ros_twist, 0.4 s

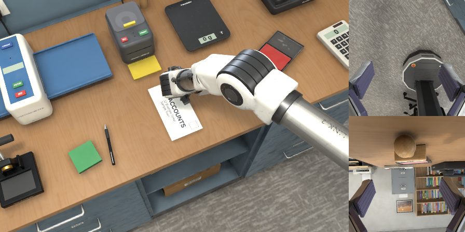R 492 -608 71, -56 -66 -50, 76 -65 0, 96. L 680 247 138, 0 0 -100, 0 -100 0, 96. Camera 405 4 1033, 18 -40 -90, -93 -36 -3

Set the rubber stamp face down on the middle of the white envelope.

right_twist: {linear: {x: 0.010, y: 0.016, z: -0.107}, angular: {x: -0.01, y: -0.01, z: 0.35}}
right_gripper: {position: 0.096}
left_twist: {linear: {x: 0.000, y: 0.000, z: 0.000}, angular: {x: 0.00, y: 0.00, z: 0.00}}
left_gripper: {position: 0.096}
